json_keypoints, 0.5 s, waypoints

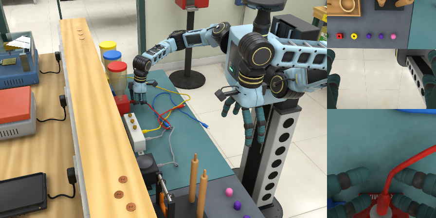R 492 -279 817, 16 0 -99, 0 100 0, 23, tips 19 -19 109, 19 20 109, -19 20 109, -19 -20 109. L 361 415 1166, 0 0 -100, 0 -100 0, 112, tips 19 66 131, 19 -66 131, -19 -66 131, -19 66 131. Base. Camera 780 987 1690, -26 -78 -57, -95 32 1
{"right": {"points": [472.8, -279.0, 935.3, 491.5, -300.8, 816.8, 491.6, -257.8, 816.7], "thumb": [18.7, -19.3, 108.6], "index": [18.6, 19.9, 109.1], "middle": [-18.6, 19.8, 109.4], "ring": [-18.6, -19.9, 109.0]}, "left": {"points": [361.2, 414.7, 1286.4, 360.9, 348.7, 1166.5, 360.8, 480.4, 1166.3], "thumb": [18.6, 66.1, 131.1], "index": [18.6, -66.1, 131.0], "middle": [-18.6, -66.1, 131.0], "ring": [-18.6, 66.1, 131.0]}, "base": [0.0, 0.0, 0.000]}

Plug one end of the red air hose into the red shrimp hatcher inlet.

{"right": {"points": [471.9, -279.0, 935.7, 490.6, -294.6, 817.2, 490.7, -263.9, 817.2], "thumb": [18.7, -12.1, 109.1], "index": [18.6, 13.4, 109.4], "middle": [-18.6, 13.0, 109.5], "ring": [-18.6, -13.0, 109.0]}, "left": {"points": [360.2, 414.8, 1286.7, 359.9, 348.7, 1166.8, 359.8, 480.4, 1166.6]}, "base": [-0.1, 0.0, -0.001]}
